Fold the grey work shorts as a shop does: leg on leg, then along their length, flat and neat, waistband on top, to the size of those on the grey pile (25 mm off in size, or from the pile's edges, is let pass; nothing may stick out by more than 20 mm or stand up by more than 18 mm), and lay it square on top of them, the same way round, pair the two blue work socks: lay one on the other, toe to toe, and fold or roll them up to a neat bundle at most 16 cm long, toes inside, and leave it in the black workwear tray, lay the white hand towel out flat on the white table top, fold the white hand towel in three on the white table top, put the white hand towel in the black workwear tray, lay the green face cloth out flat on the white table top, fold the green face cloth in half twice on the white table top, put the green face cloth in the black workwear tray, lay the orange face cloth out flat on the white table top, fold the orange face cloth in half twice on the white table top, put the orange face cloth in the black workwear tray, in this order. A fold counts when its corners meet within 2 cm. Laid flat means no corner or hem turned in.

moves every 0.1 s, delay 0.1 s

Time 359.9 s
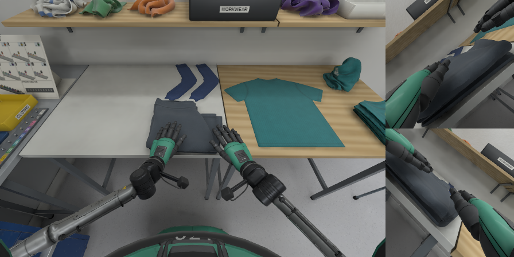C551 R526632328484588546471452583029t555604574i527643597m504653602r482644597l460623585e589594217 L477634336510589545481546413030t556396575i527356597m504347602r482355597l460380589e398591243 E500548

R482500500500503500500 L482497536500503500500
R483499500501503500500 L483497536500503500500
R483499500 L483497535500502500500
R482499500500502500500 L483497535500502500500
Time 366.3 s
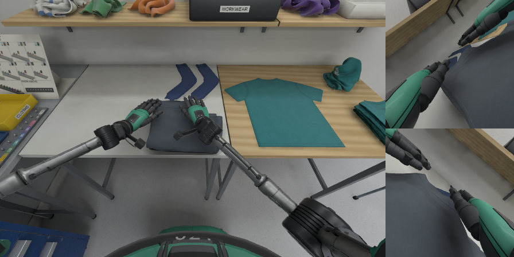C551 R497631374489589544477455586029t556603574i527643597m504651606r482645598l460621588e563599264 L452631365518589543463546419030t555396574i526356597m504347602r482355597l460379588e387574260 E500548

R497502528e489489521 L499503486
R498508513501499501500e492495508 L499510493
R500514502 L500514498
R501517499 L500516500
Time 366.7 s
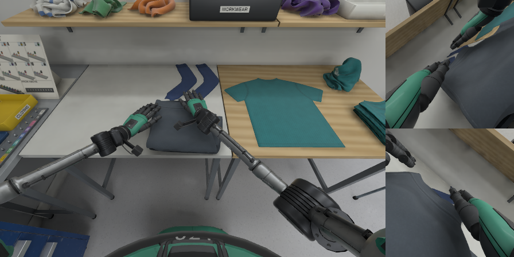C551 R496633383488589544477455586029t556603574i527643597m504651606r482645598l460621588e559595273 L451634360519589542462546420030t555396574i526356597m504347602r482355597l461379588e386574256 E500548

R500517499 L500517500
R500517500 L500517500
R500513500 L500513500
R500507499
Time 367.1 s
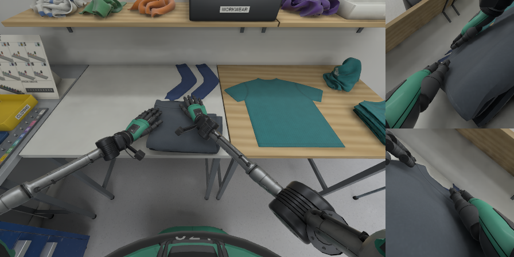C551 R496641383488589544477455586029t556603574i527643597m504651606r482645598l460621587e556596272 L451641360519589542462546420030t555396574i526356597m504347602r482355597l461379588e389579255 E500548

L500501500
hold
hold
R500501500 L500501500
R500503500 L500504499
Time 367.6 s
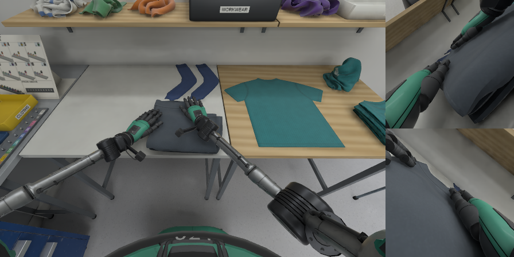C551 R496642383488589544477454586029t556603574i527643597m504651606r482645598l460621587e556596272 L451642360519589542462546420030t555396574i526356597m504347602r482355597l461379588e390580255 E500548

R500506500 L500506499
R500507500 L500506500
R500507500m500503496 L500506500
R500508499m500503496 L500507500
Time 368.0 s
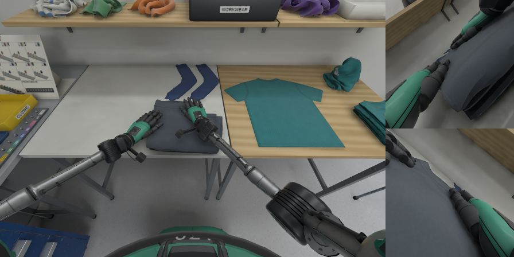C551 R496644383488589544477454586029t556603574i527644596m504652604r482645598l460621587e555596272 L451644360519589542462546420030t555396574i526356597m504347602r482355597l461379588e391581254 E500548

R500506499t499501500m501503495 L500507500
R501506499499500499500i500498502m501504494 L500507500500500500500
R501507500t499500501i500498503m501503495 L499507500
R501507500m501503494 L499507500
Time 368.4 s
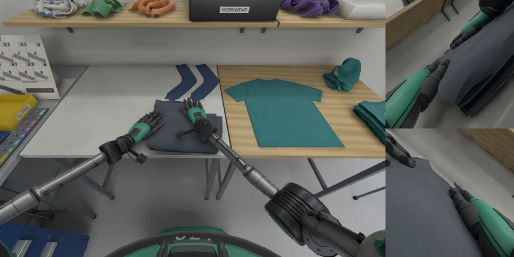C551 R496645383487589544477454586030t556604574i526645594m504653603r482645598l460622587e554596272 L451646361520588543463547420029t555395573i526356596m504347602r482355597l461379588e392583254 E500548

R501508500i501497504m501503494 Lt501501502
Ri501497503m501504492 L499507500t501501503
R501509500m501505491 L499508500t501502503i501502501
Rm500502496
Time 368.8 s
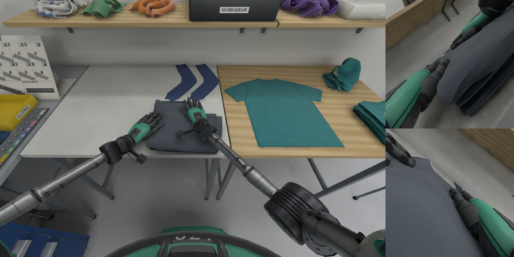C551 R495645384487589544477454586031t555604575i526644596m505656599r482645598l460622587e553596272 L451646361520588543463548420029t555395573i526356596m504346601r482355597l461379588e392583254 E500548

Rm499497504l500502498 Lt501502503m501500501
Rt501500500m499498504
Rm500497505 Lt501503504i500501502
Rm500498503l500501498 Lm500501501
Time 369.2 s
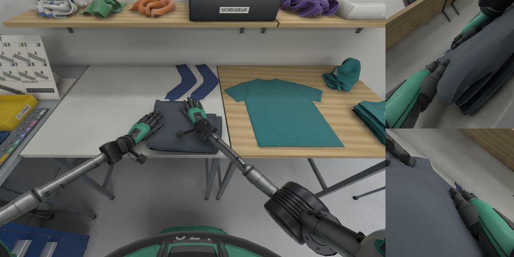C551 R495645384487589544477454586030t555604575i526643597m504656598r482645598l460623585e553596273 L451646361521588543463548420029t555395573i527356596m505346601r482355597l461379588e392583254 E500548

Rt501500500 Lm500501501
R502507501i501499502l500499500 Li500502502
R502497501t502499500m500499501l500499501 L499497500
R502483501500501498500 L499482500
